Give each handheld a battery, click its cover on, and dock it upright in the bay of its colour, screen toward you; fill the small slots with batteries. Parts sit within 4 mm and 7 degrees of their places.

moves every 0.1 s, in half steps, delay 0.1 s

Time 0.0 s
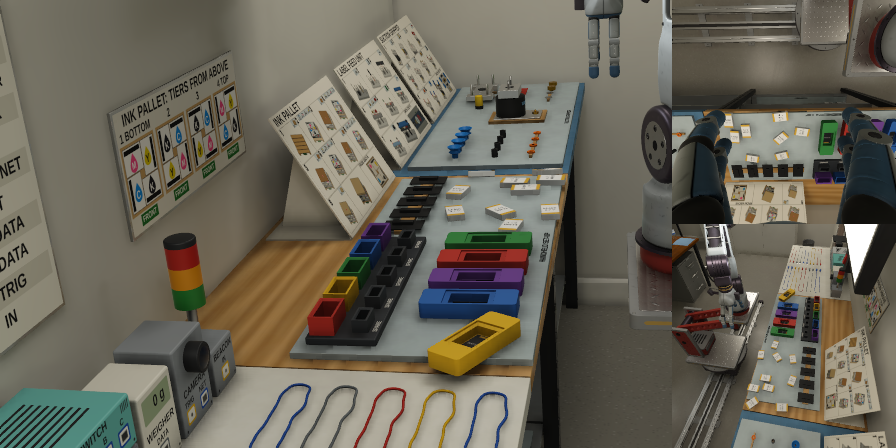C520 R615599713500600500475500403126t518426647i518574647m482574647r482426647e628509623

hold
R500504500
R498514500e496514500
R498528500e492528499
R496540500e488542499
R500550500e488544501
R498556500e488544503
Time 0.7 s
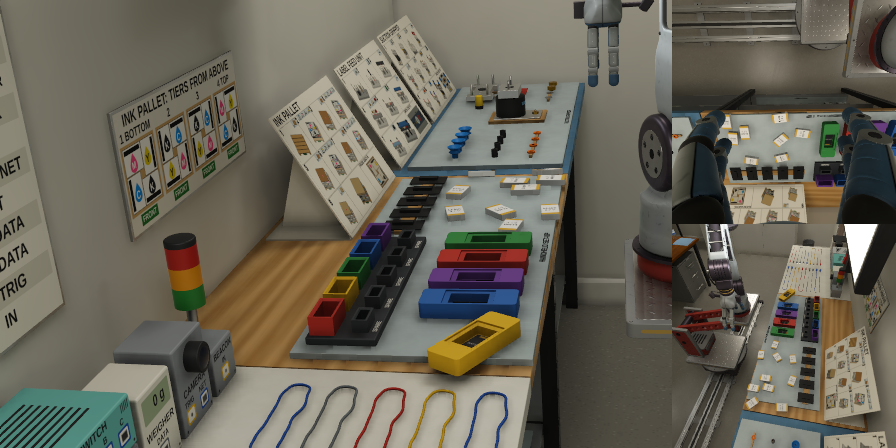C520 R615606713500600500475500403126t518426647i518574647m482574647r482426647e626516623

R500550500e490544501
R500544500e490544499
R502542500e492544499
R502544500e492544499
R500544500e492544499
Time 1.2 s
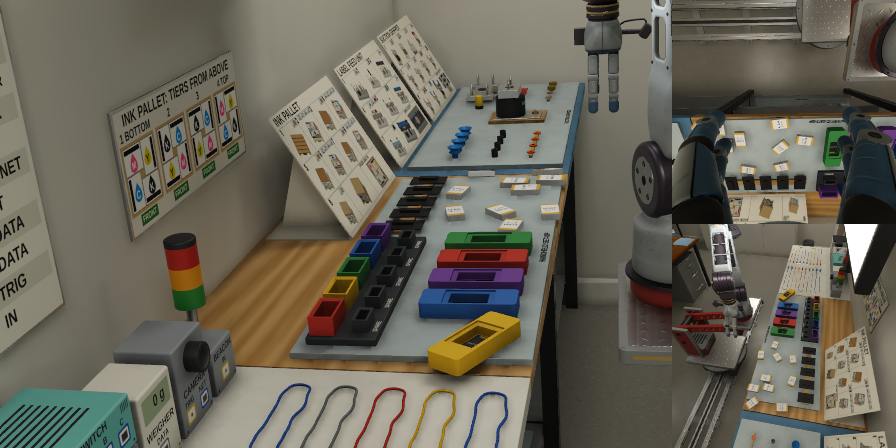C520 R615618713500600500475500403126t518426647i518574647m482574647r482426647e624527623

R500544500e494544499
R500542500e494544499
R502544500e494544499
R502544500e496544498
R502544500e496544498
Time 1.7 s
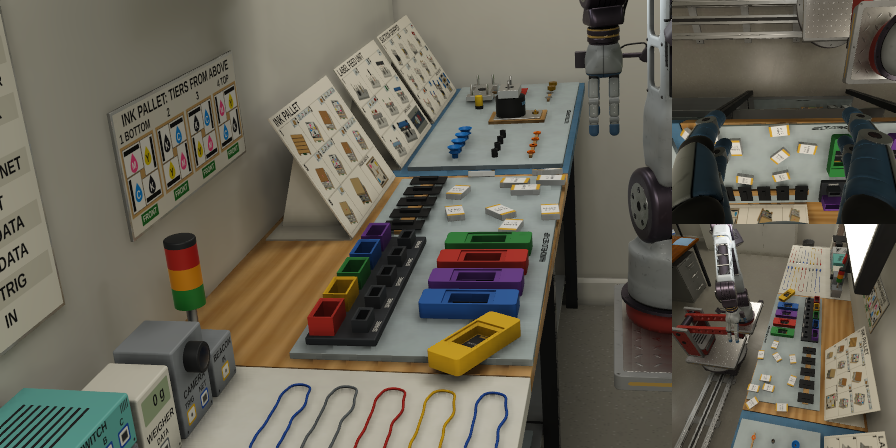C520 R615629713500600500475500403126t518426647i518574647m482574647r482426647e622538623

R500540500e498544498
R500532500e497544494
R500518500e500532496
hold
hold
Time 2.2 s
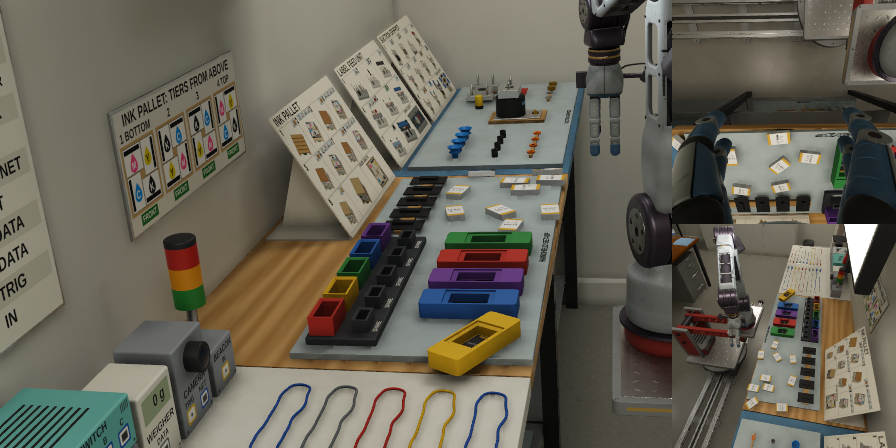C520 R615637713500600500475500403126t518426647i518574647m482574647r482426647e622547622

hold
hold
hold
R493504513t500502500i500499500m500499500r500501500
R483508528t500505500i500495500m500495500r500505500
R465512556t500508500i500492500m500492500r500508500
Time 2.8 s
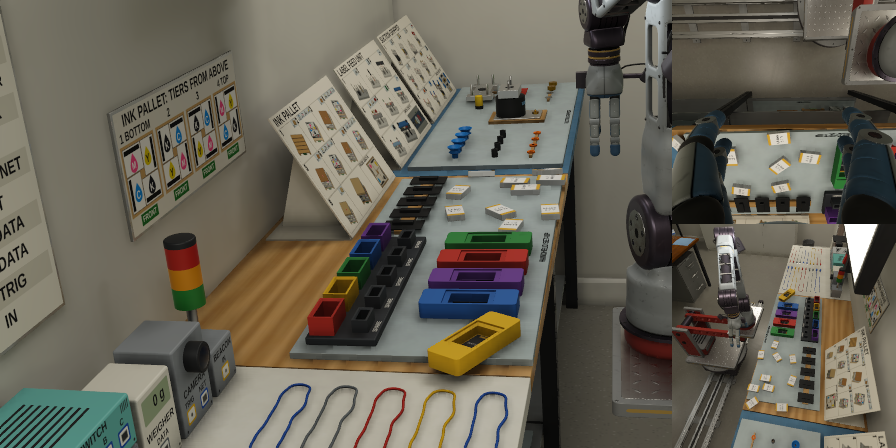C520 R615637714500600500475500403126t518427647i518573647m482573647r482427647e622546625

R451518575t500510500i500490500m500490500r500510500
R441524592t500510500i500489500m500489500r500510500
R439526596t500508500i500489500m500489500r500511500
R437528598t500506500i500489500m500489500r500511500
R439532596t500505500i500489500m500489500r500511500
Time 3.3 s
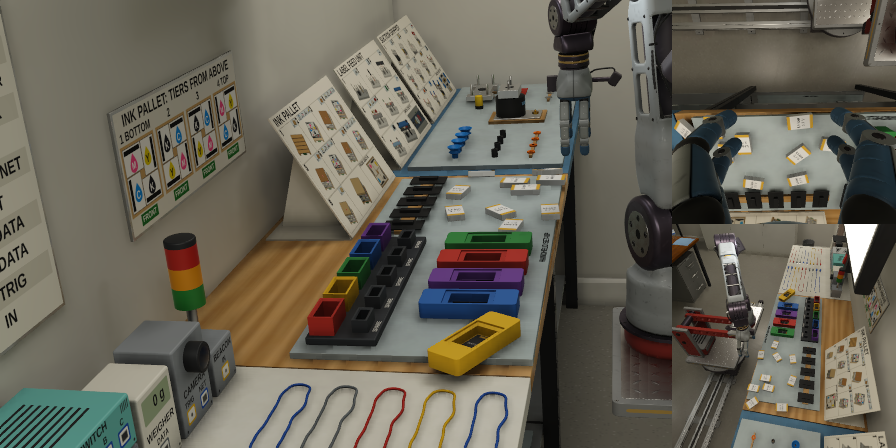C520 R602642735500600500475500403100t518442647i518557647m482557647r482442647e617549649

R439538594t500506500i500489500m500489500r500511500
R443546592t500507500i500489500m500489500r500511500
R446558586t500508500i500489500m500489500r500511500
R451568577t500508500i500489500m500489500r500511500
R463570556t500508500i500488500m500488500r500511500
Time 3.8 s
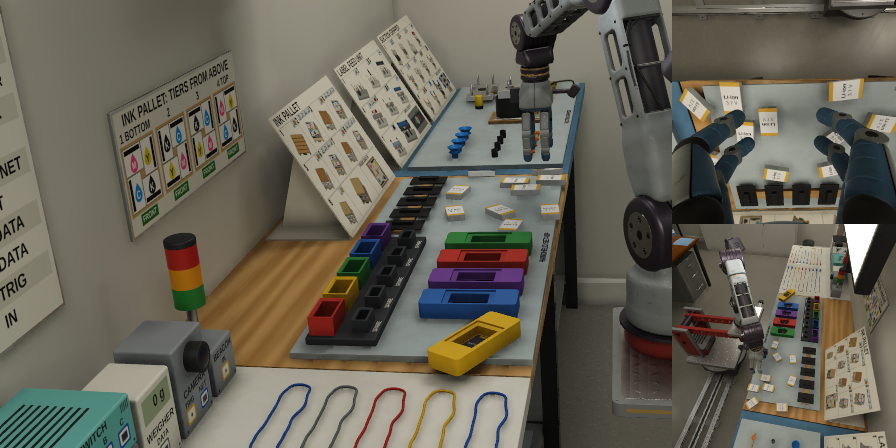C520 R587654757500600500475500403074t518452647i518541647m482541647r482459647e608559674

R479564534t500509500i500488500m500488500r500512500
R491546515t500508500i500495500m500495500r500505500
R496530504t500509500i500495500m500495500r500506500
Rt500510500
Rt500501499i500497499m500497499r500503499
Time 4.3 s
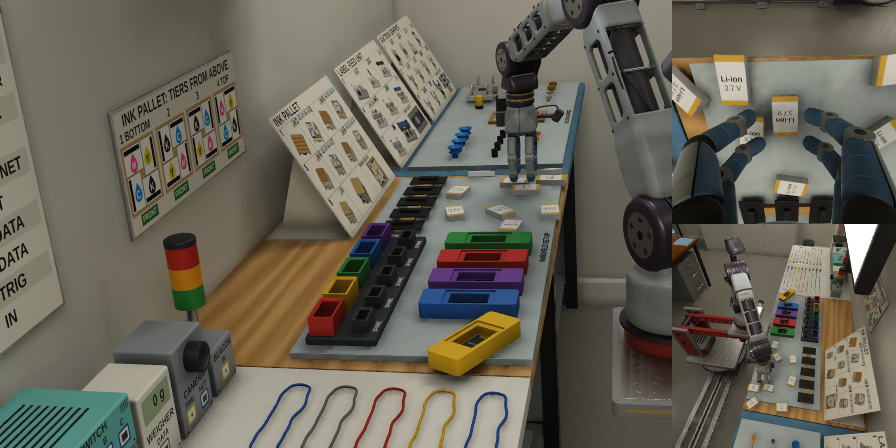C520 R583666764500600500475500403049t518465647i518530647m482530647r482470647e606563681

R500500500t500508498i500486496m500486496r500514496
Rt500502500i500499500m500499500r500501500
Rt500504501
Rt500502501
Rt500502500
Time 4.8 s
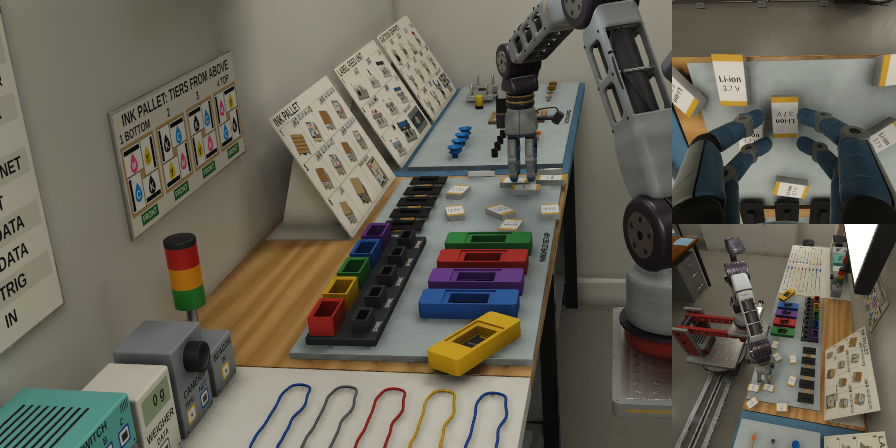C520 R583666764500600500475500403039t518471647i518525647m482525647r482475647e606563681

hold
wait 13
R500504498
R502510496
R502516496
R502518496500502500500
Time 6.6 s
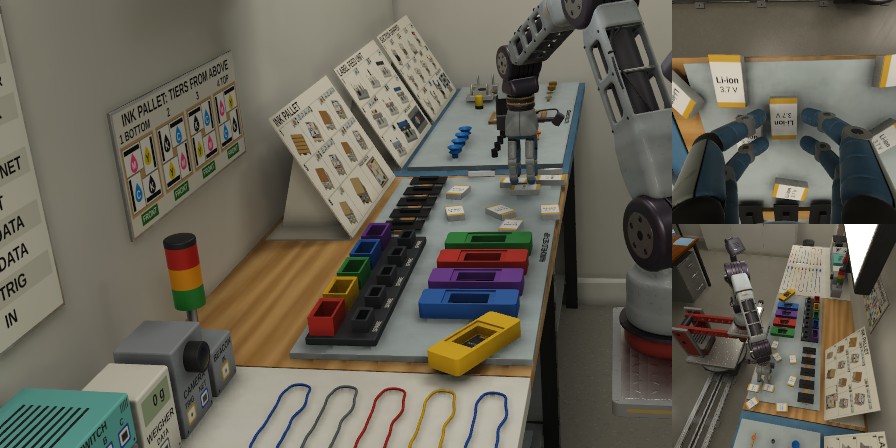C520 R583668763500600500475500403038t518473647i518527647m482527647r482473647e606563681

R500520498
R500518498
R500516500
R500510500
R500506496
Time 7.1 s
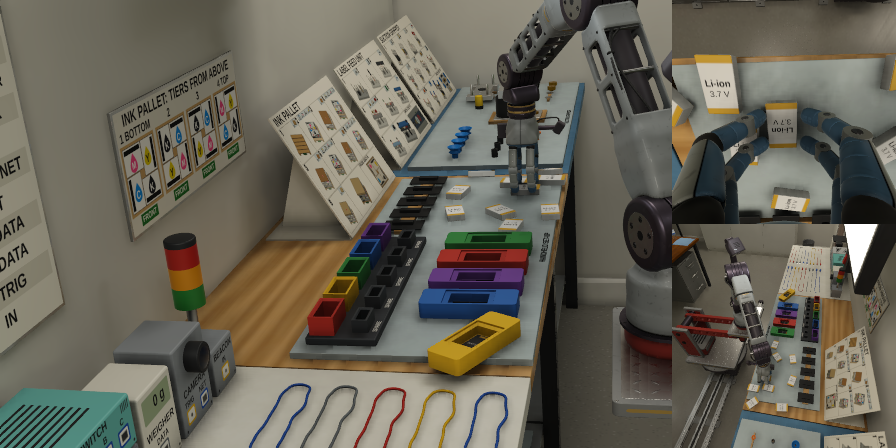C520 R583672763500600500474500403038t518473647i518527647m482527647r482473647e605564682

R497502494
R497504494
R500506498
hold
R500502502
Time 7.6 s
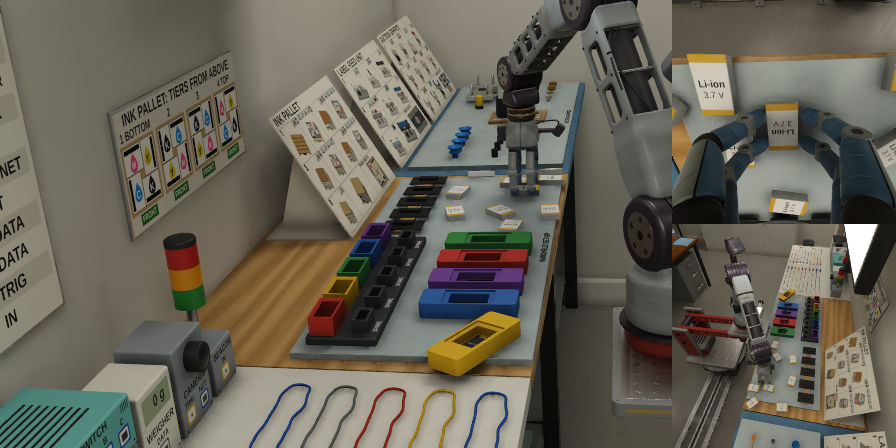C520 R583673762500600500474500403038t518473647i518527647m482527647r482473647e605564682

Rt500502500i500498500m500498500r500502500
Rt500505500i500494500m500494500r500506500
Rt500505500
Rt500501500i500498500m500499500r500501500
Rt500503499i500494498m500494498r500506498
Rt500507497i500489496m500489496r500511496
Rt500510497i500485495m500485495r500515495
Ri500486496
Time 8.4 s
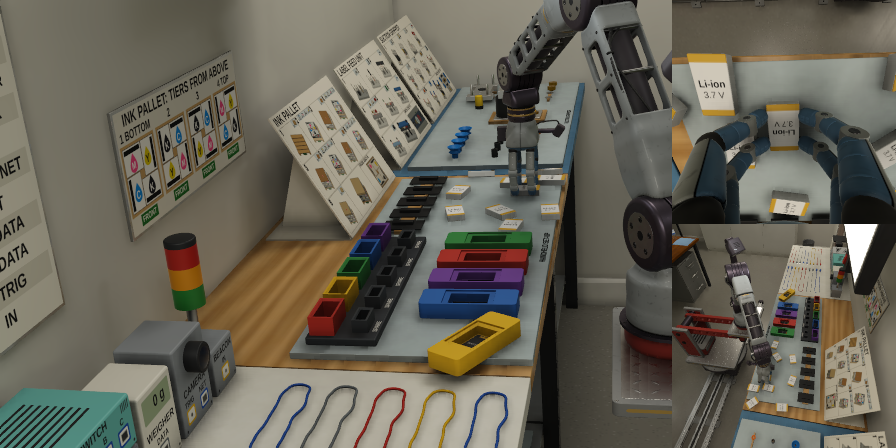C520 R583673762500600500474500403032t518476646i518523647m482524646r482476647e605564682

Ri500487496
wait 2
R500484498
R497468494
R489448471
R476442440
R465446405
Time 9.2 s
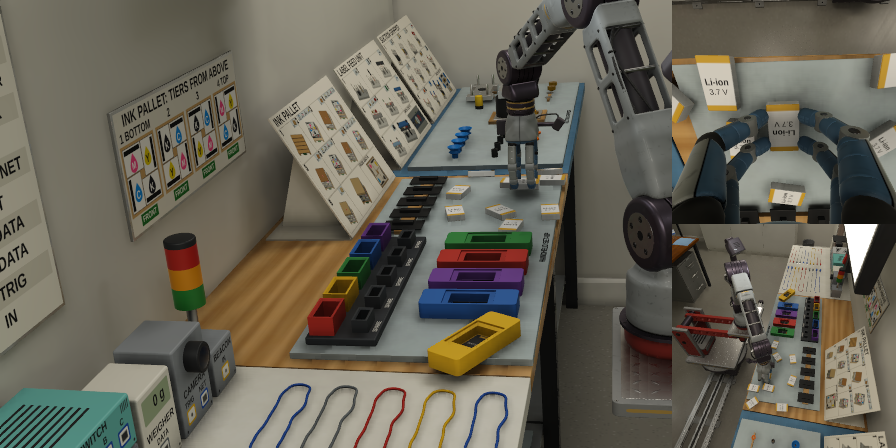C520 R582666759500600500474500403032t518476646i518523647m482524646r482476647e606560675

R455460382
R451472368
R449480364498498500500
R449488364
R447492366
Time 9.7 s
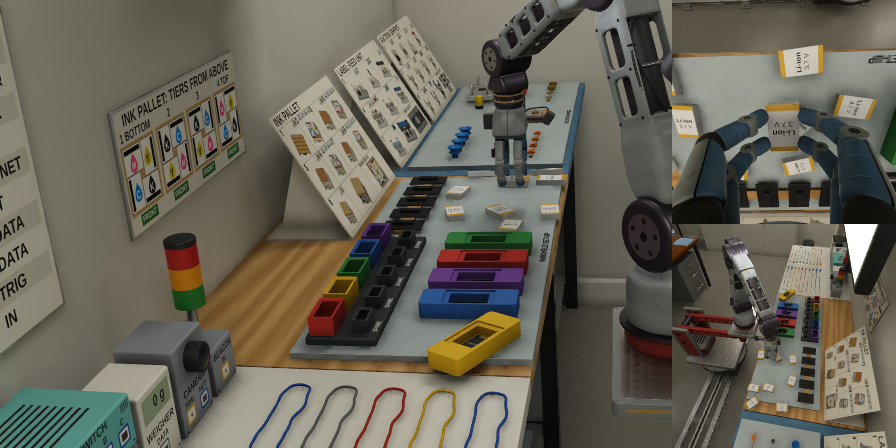C520 R570658728500600501475501403032t518476646i518523647m482524646r482476647e608550650

R449496364
R449502364
R449510368
R452518378
R462526401
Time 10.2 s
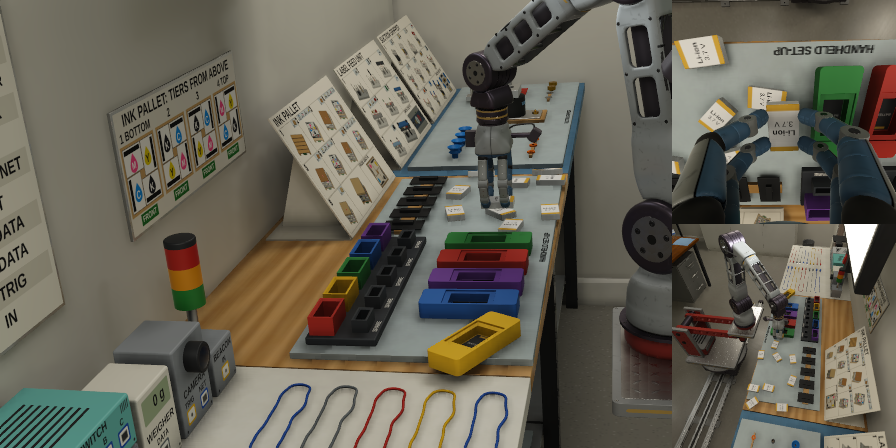C520 R557658695500600501475501403032t518476646i518523647m482524646r482476647e613547634

R473530430
R484528463
R493520485
hold
hold
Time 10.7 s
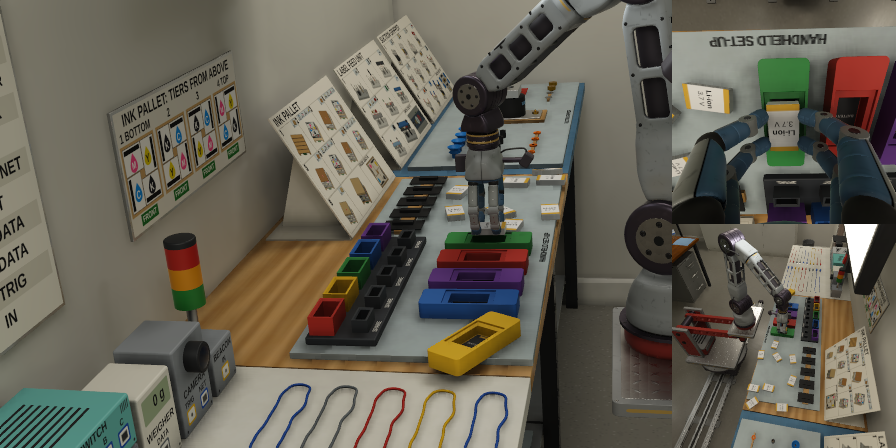C520 R552664682500600500475500403032t518476646i518523647m482524646r482476647e612547633

R500500500
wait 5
R498502500
R498504500500502500500
R498506500
R498508500
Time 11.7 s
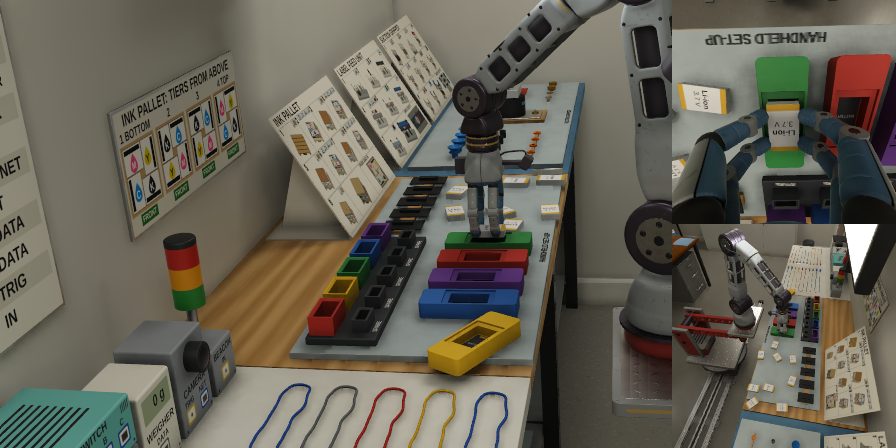C520 R552665682500600500474500403032t518476646i518523647m482524646r482476647e612547634

R500508500
R500508500
R500508500
hold
R500504500
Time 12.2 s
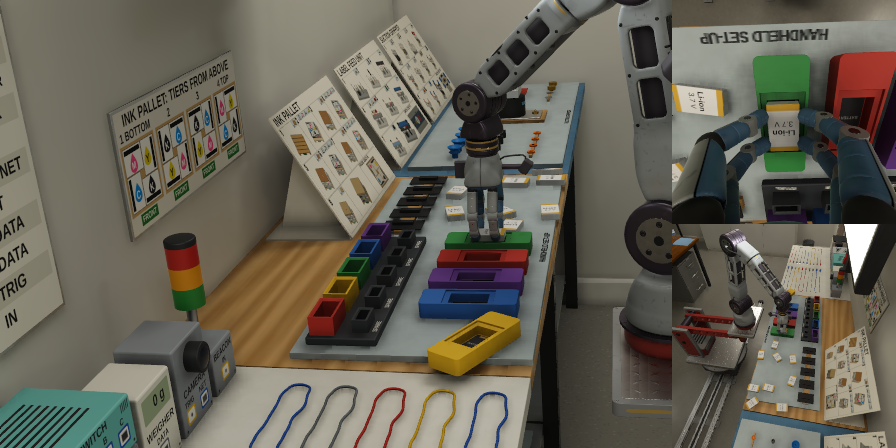C520 R552667682500600500474500403032t518476646i518523647m482524646r482476647e611547635

hold
hold
hold
hold
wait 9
Rt500507498i500490497m500490497r500510497
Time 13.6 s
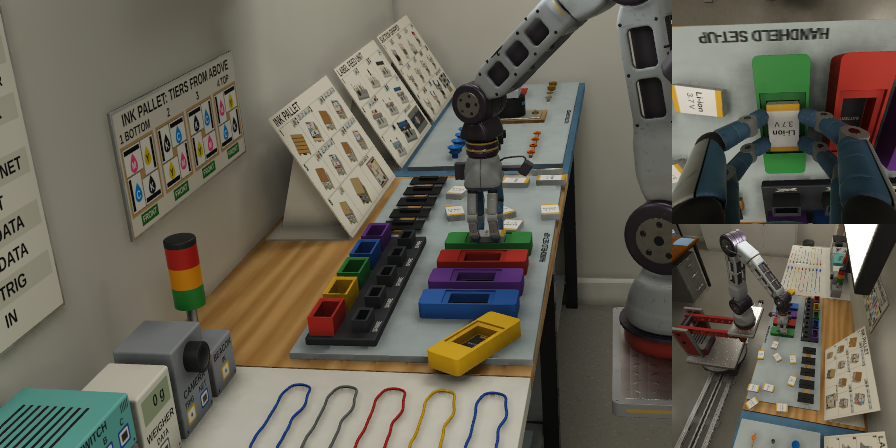C520 R552667682500600500474500403032t518476646i518523647m482524646r482476647e611547635

R500500500t500502499i500497499m500496499r500504499
Rt500499500i500501500m500501500r500499500
hold
Rt500499500i500501500m500501500r500499500
Rt500499500m500501500r500499500
Rt500497500i500503500m500503500r500497500
Rt500496500m500504500r500496500
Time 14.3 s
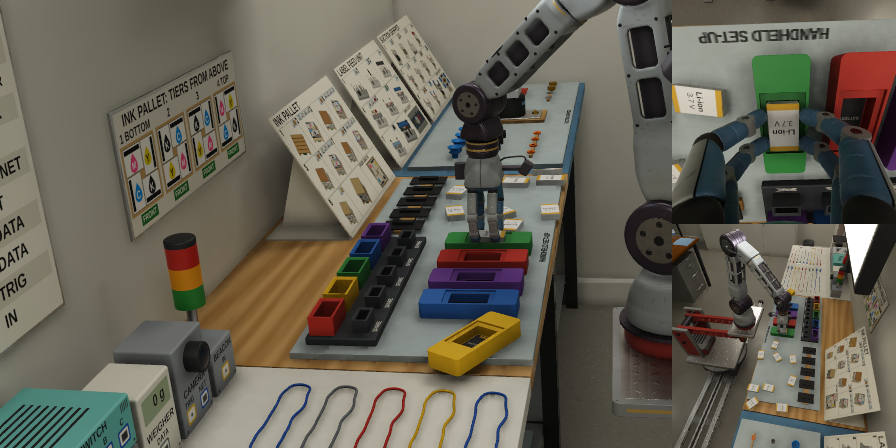C520 R552667682500600500474500403036t518473646i518525647m482526647r482474647e611547635

Rt500498500
Ri500503500
Rt500501500m500501500r500497500
Ri500501500
hold
Rm500499500
Ri500499500
hold
Rr500500501
hold
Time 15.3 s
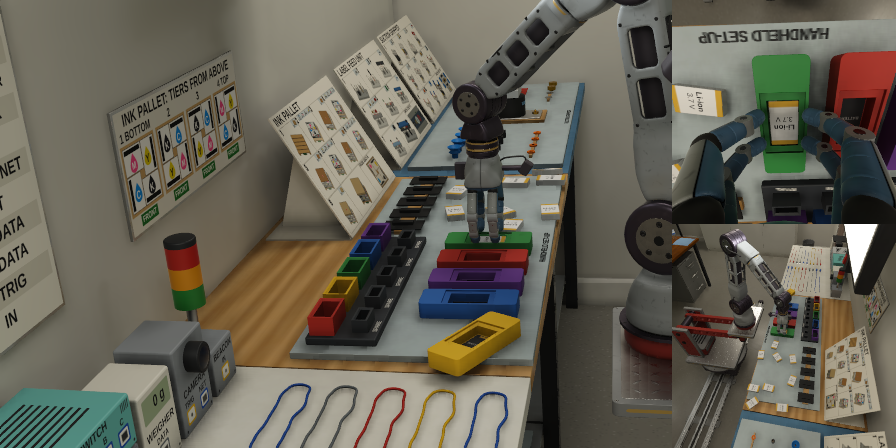C520 R552667682500600500474500403040t518472646i518528646m482528646r482471647e611547635

hold
hold
hold
hold
hold
hold
Rr500501500
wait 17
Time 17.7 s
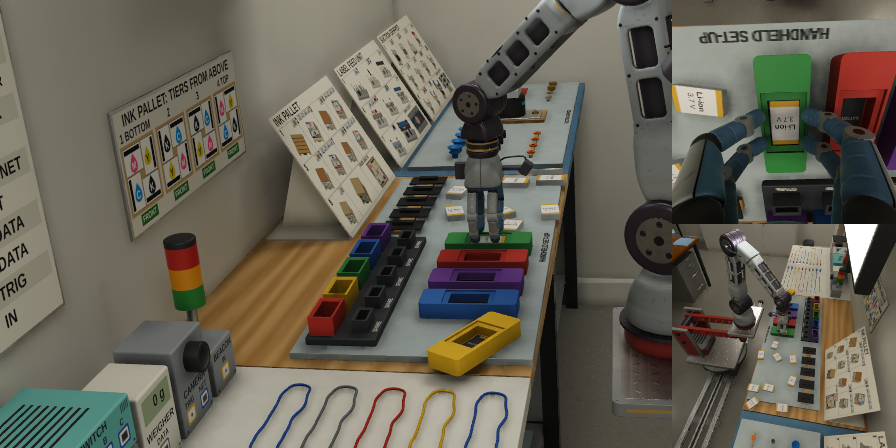C520 R552667682500600500474500403040t518472646i518528646m482528646r482472647e611547634

hold
hold
hold
hold
hold
hold
hold
Rr500499500
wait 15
R500500500
R500490500
R500476502500502500500r500499501
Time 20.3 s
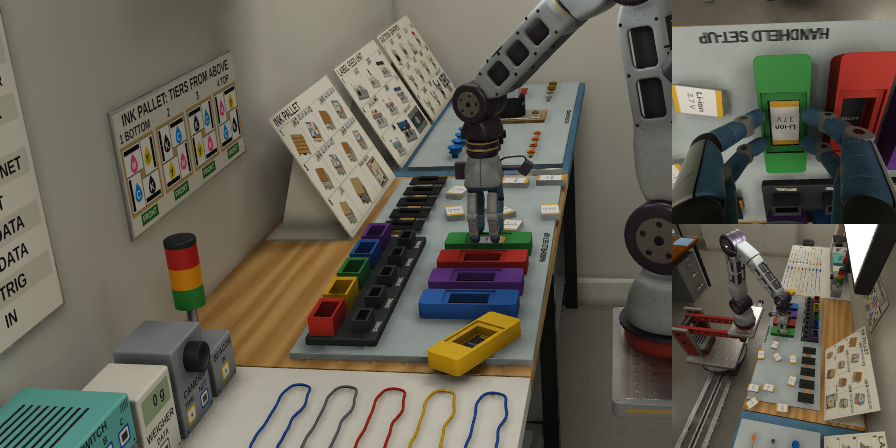C520 R552667682500600500474500403040t518472646i518528646m482528646r482471646e611547634

R497468512500514500500i500501500m500501500r500499500
R495468529500530500500
R488474561500554498500
R483478590500574498500
R477488613500584500500
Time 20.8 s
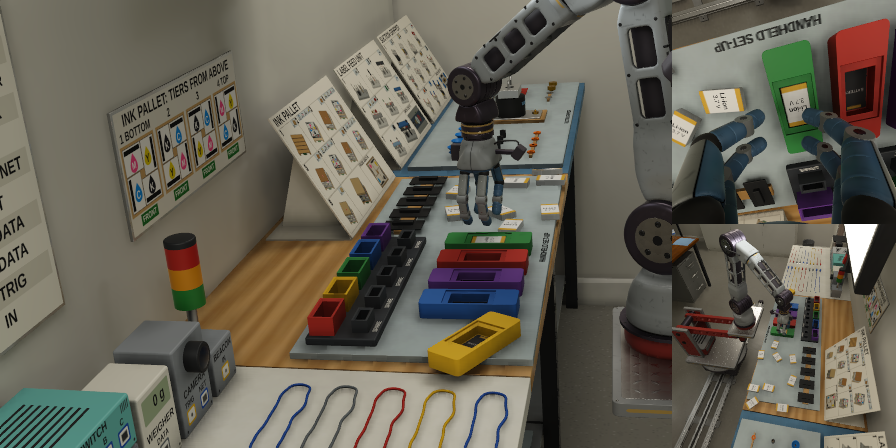C520 R549659693500600500443500418041t518472646i518528647m482529646r482471647e609548638

R475494621500588500500
R476504627502586500500r500501500
R476510625502584500500
R477516617502578500500t500499500
R478520605502568500500
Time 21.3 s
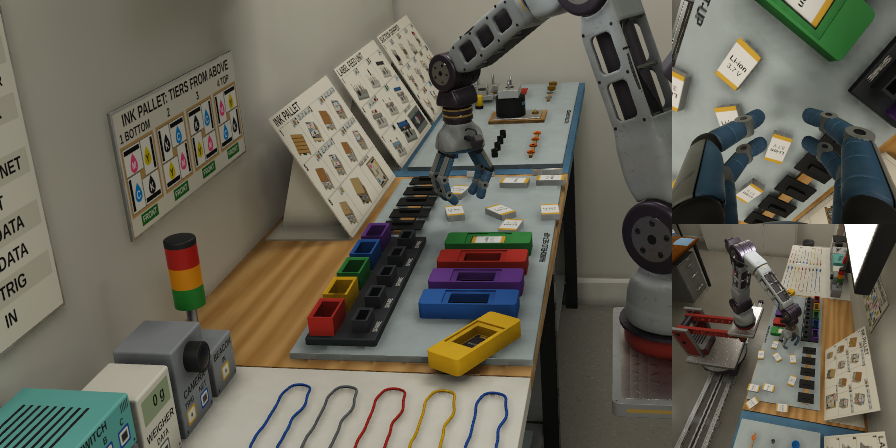C520 R544660724500600499403500477041t518471646i518529647m482529646r482471647e596555658

R485524578502546500500
R491526551502524500500
R494522525
R497516510500502502500
hold
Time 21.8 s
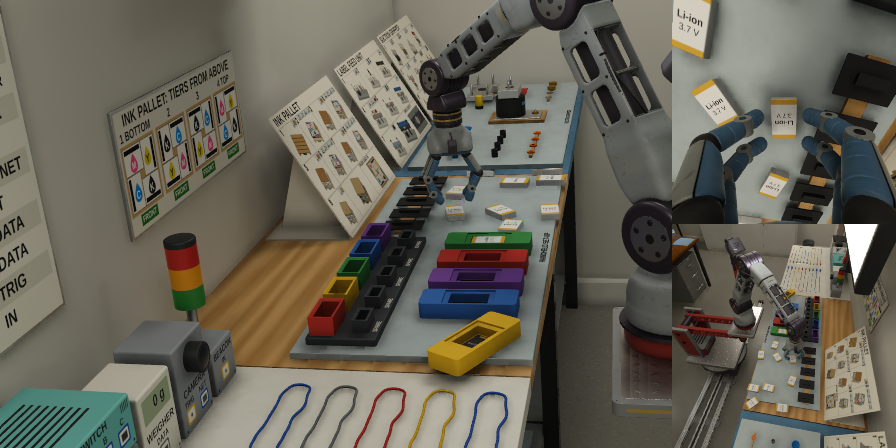C520 R541666736500600500400500499042t518471646i518529647m482529646r482471647e591560668

hold
hold
R500500500
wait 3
R500506500
R500510502502502500500
R500518502
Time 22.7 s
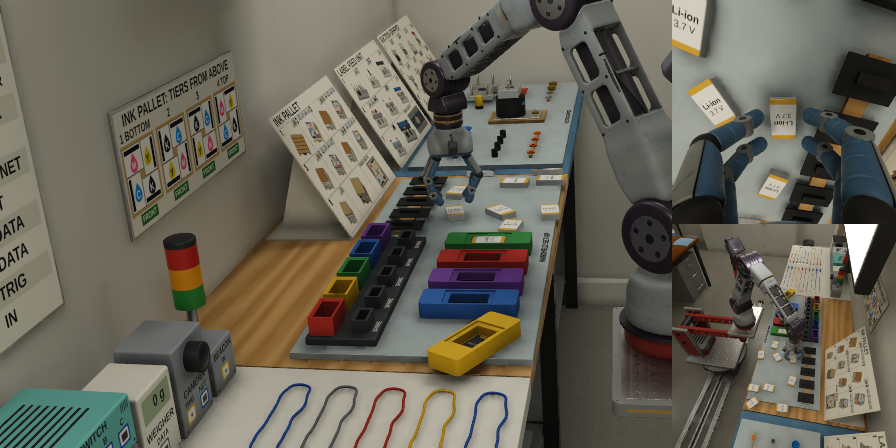C520 R541667736500600500400500499042t518471646i518529647m482529646r482471647e591560668

R500520502500502500500
R500524502
R502522502500502500500
R500518500
R500512500
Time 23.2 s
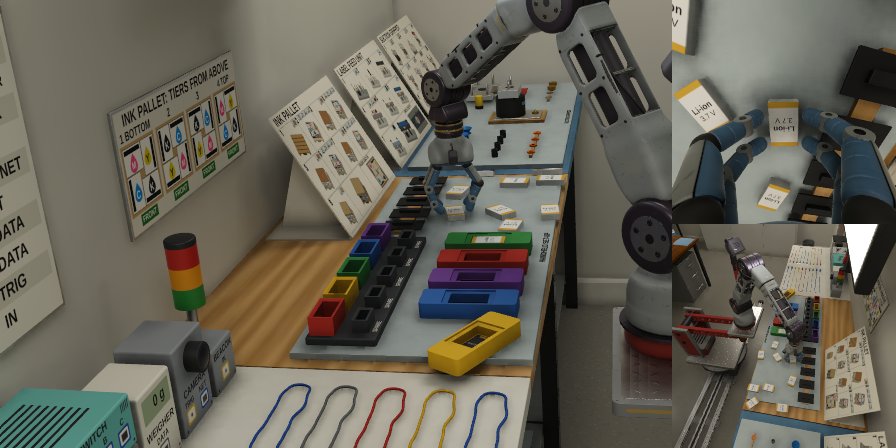C520 R542672737500600500400500501042t518471646i518529647m482529646r482471647e589561670

R500508500
hold
hold
Rt500501500i500498500m500498500r500502500
Rt500505500i500495500m500495500r500505500
Rt500508500i500492500m500492500r500508500
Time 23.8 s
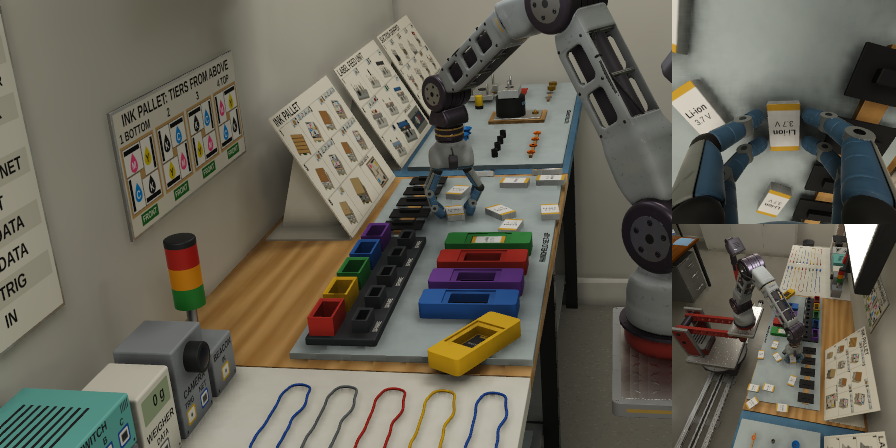C520 R542673737500600500400500501039t518472646i518527646m482527646r482473647e589562670

Rt500510500i500495500m500495500r500505500
Rt500501500i500499500m500499500r500501500
Rt500503499i500494498m500494498r500506498
Rt500506497i500488496m500488496r500511496
Rt500509496i500485495m500485495r500514495
Rt500509497m500486496r500513496
Ri500487496m500487496
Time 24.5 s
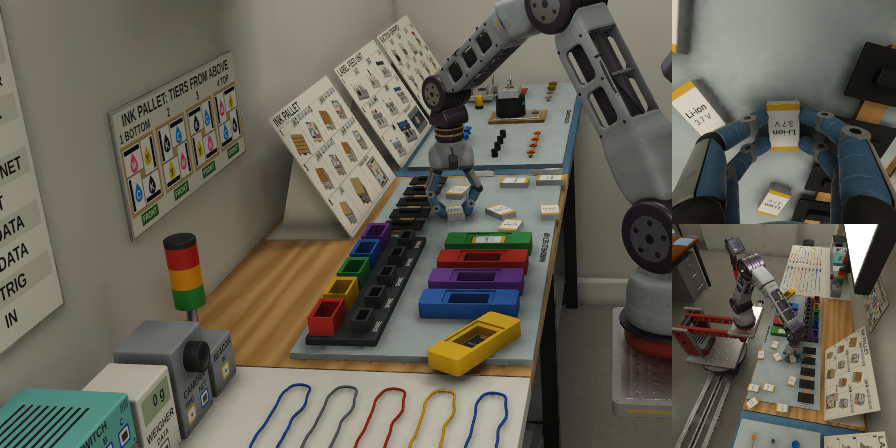C520 R541673737500600500400500501032t518476646i518524646m482524646r482476646e589562670

Rt500508498
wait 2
R500486500
R500470496500496500500
R502454476500482500500
R503448449500464500500
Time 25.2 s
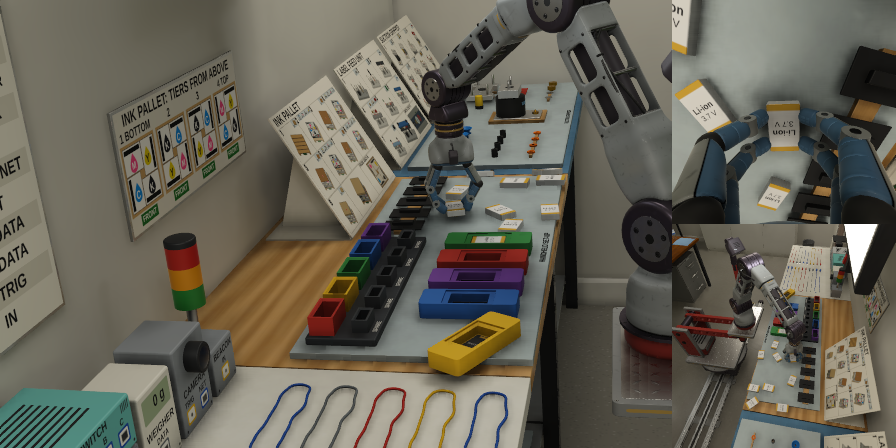C520 R542668735500600500400500496032t518476646i518524646m482524646r482476646e591560668

R508450413500444500500
R509460387500434500500
R510472370500430500500
R509480368498430498500
R509486367498432498500
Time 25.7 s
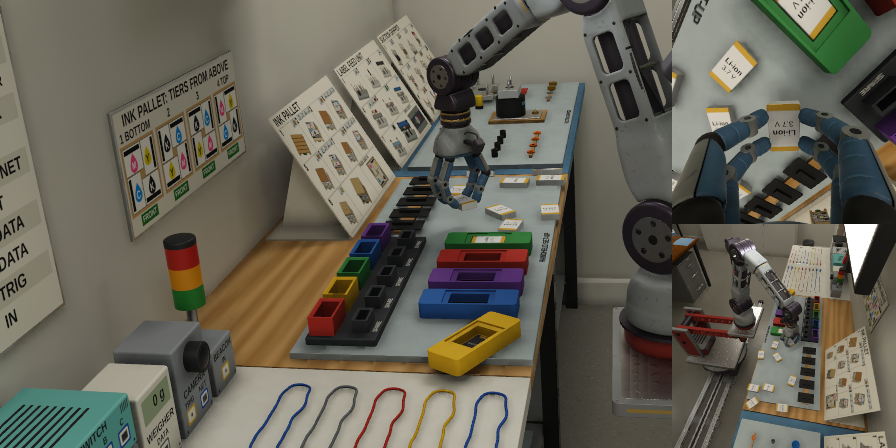C520 R544659708500600501416500445032t518476646i518524646m482524646r482476646e601551647

R509492367498434500500
R509496367498436500500
R509502368498436500500
R510508372498440500500
R511516382498446500500
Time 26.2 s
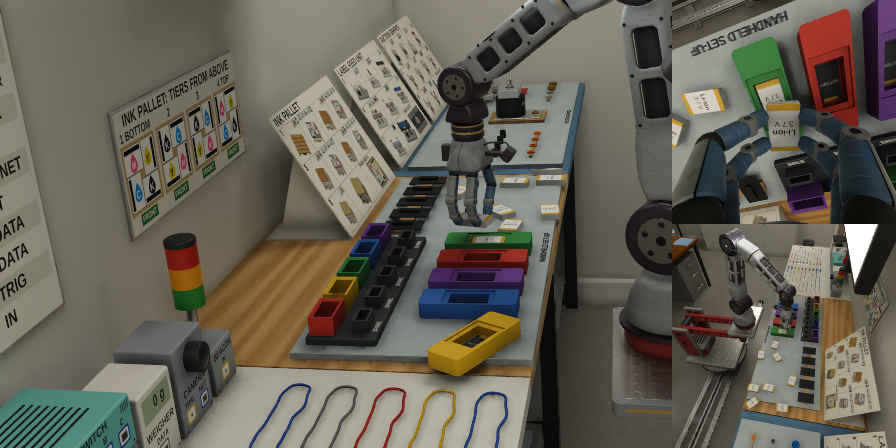C520 R546659675500600501458500409032t518476646i518524646m482524646r482476646e614547630

R507522409498462500500
R504526439498480498500
R501524468
R499518486
hold
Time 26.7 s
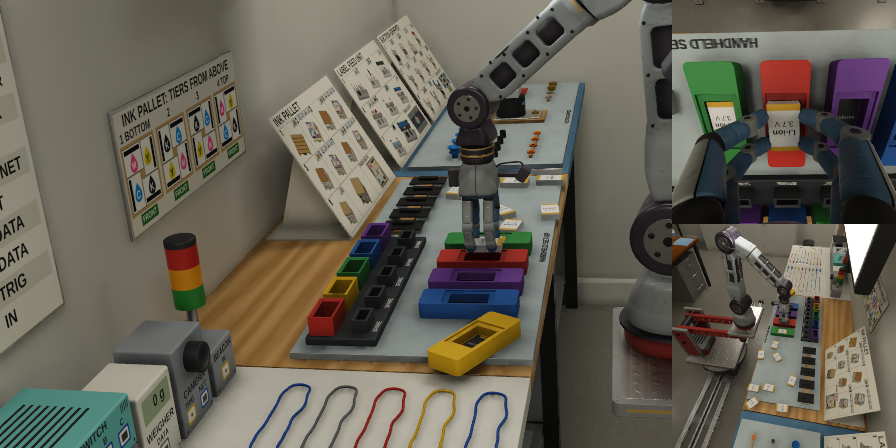C520 R547664660501600500475500403032t518476646i518524646m482524646r482476646e617547628

hold
R500498502500500502500
hold
R500500500
hold
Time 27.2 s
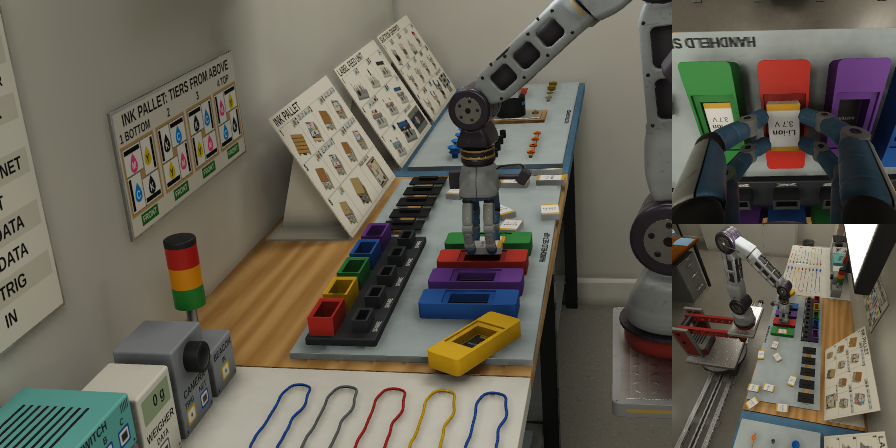C520 R547664660500600500475500403032t518476646i518524646m482524646r482476646e617547628

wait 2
R498500500
R496502500
R494504501500502498500
R494506499
R496506498
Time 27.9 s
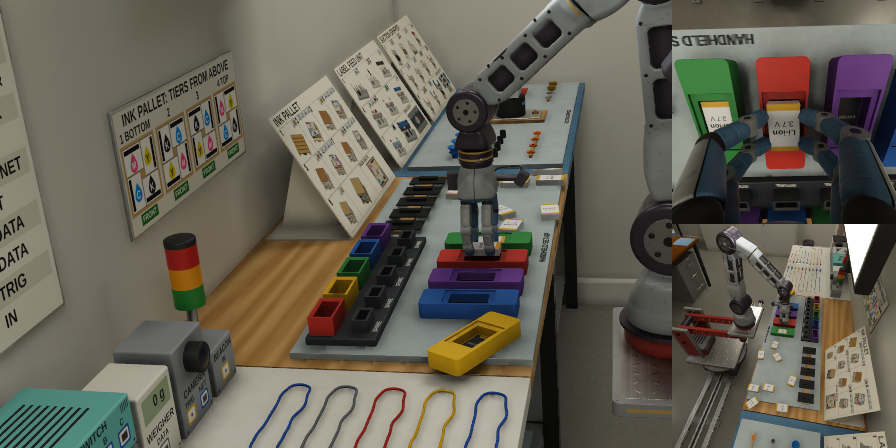C520 R546665660501600500474500403032t518476646i518524646m482524646r482476646e615547629

R500508500
R500508500
R500508500
R500506500
R500506500
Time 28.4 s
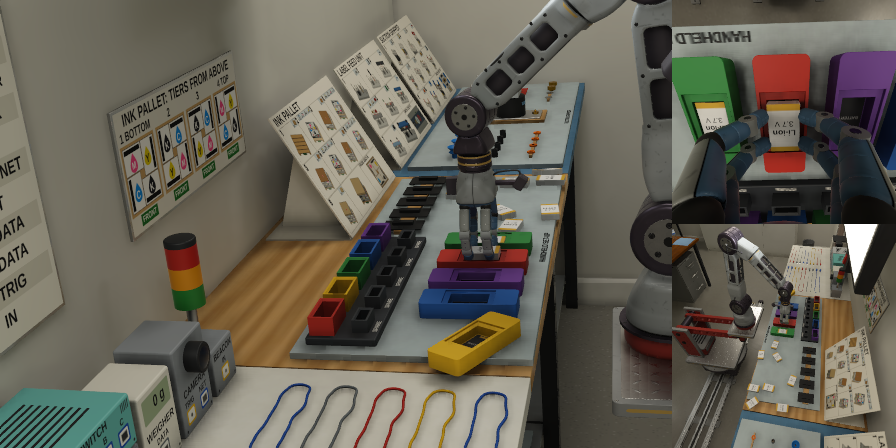C520 R546667660501600500474500403032t518476646i518524646m482524646r482476646e614547629

hold
hold
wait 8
R500496500
R500492500
R500492502
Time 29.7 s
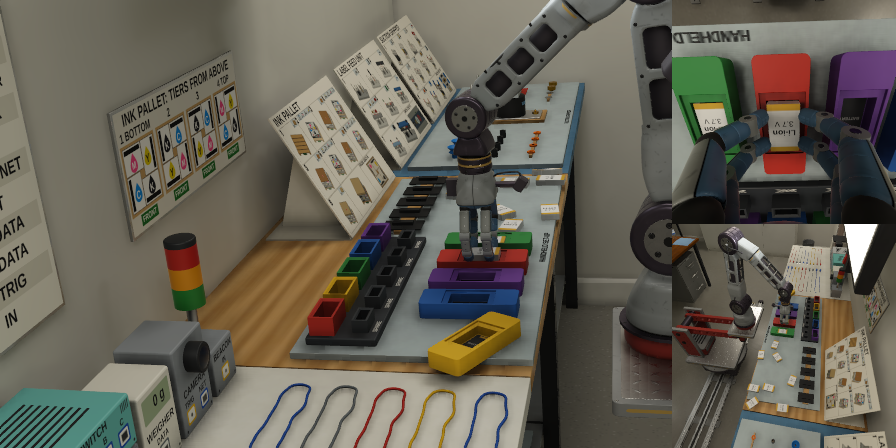C520 R546667660501600500474500403032t518476646i518524646m482524646r482476646e614547629

hold
R500500502
R500502500
R502504500
R500504500
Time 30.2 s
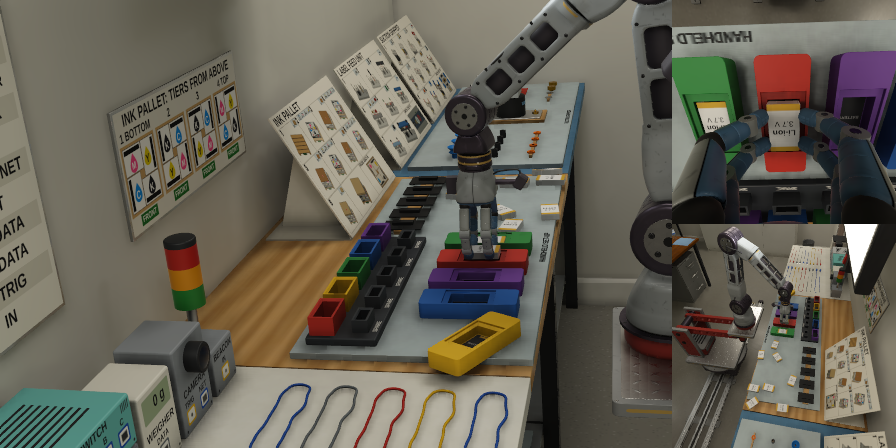C520 R546667660501600500474500403032t518476646i518524646m482524646r482476646e614547629

R500504500
hold
hold
hold
hold
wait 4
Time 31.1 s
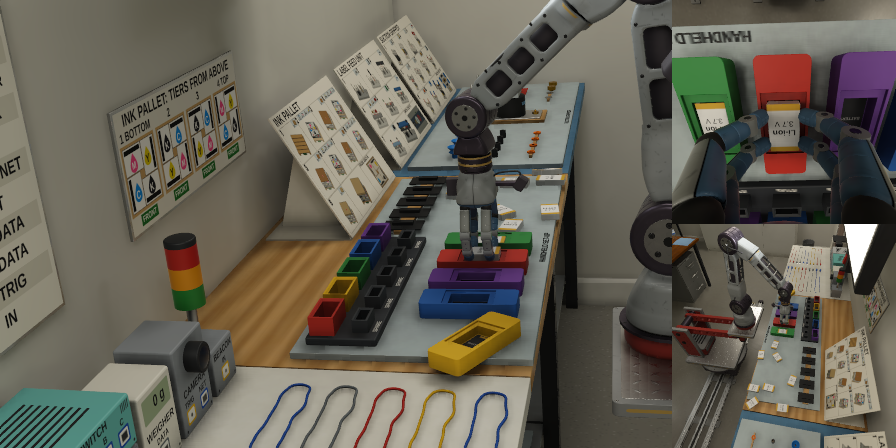C520 R546667660501600500474500403032t518476646i518524646m482524646r482476646e614547629

hold
hold
hold
hold
hold
hold
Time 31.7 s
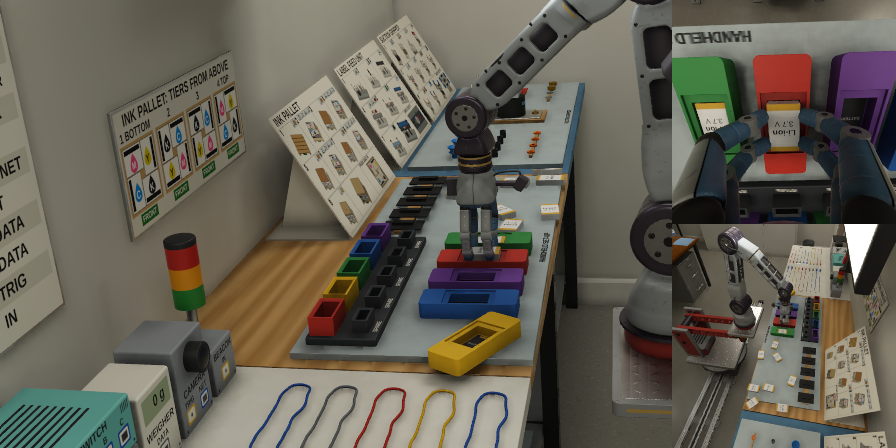C520 R546667660501600500474500403032t518476646i518524646m482524646r482476646e614547629

Rt500506498i500490498m500490498r500509498
Rt500502499i500497499m500497499r500503499
Rt500499500i500501500m500501500r500499500
hold
Rt500499500i500501500m500501500r500499500
Rt500499500r500499500
Rt500497500i500502500m500502500r500497500
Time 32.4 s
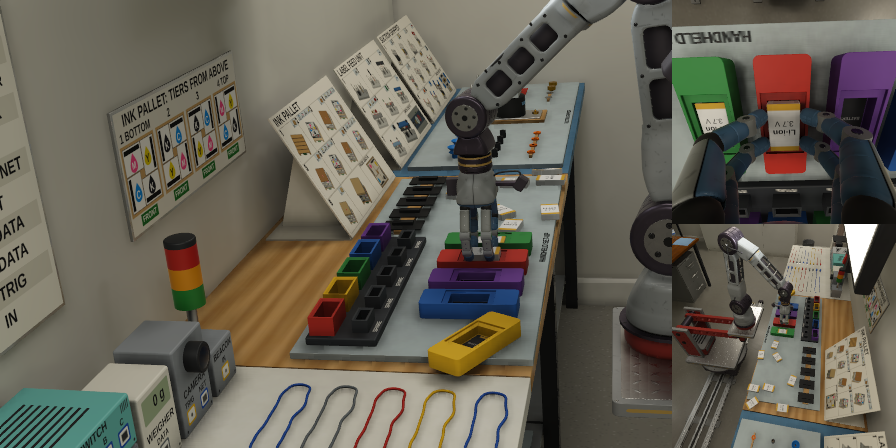C520 R546667660501600500474500403036t518474646i518526646m482526646r482475646e614547629

Rm500503500
Rr500497500
Ri500502500r500497500
Rr500497500
Ri500502500
Rm500502500r500498500
Rm500503500
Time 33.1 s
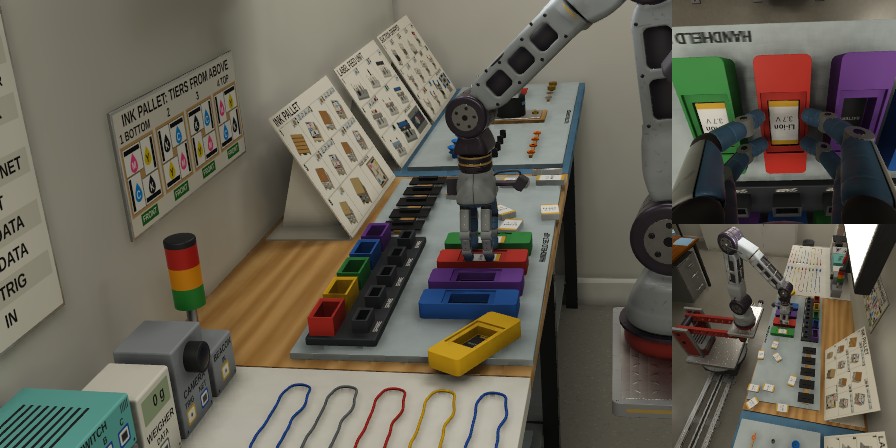C520 R546667660500600500474500403041t518472646i518528646m482527646r482471646e614547629

hold
Ri500499500r500500501
hold
hold
Rm500499500r500501500
Rm500498500r500501500
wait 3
Rr500501500
hold
hold
Rr500501500
R500500500
R500488500
R500478500500502500500
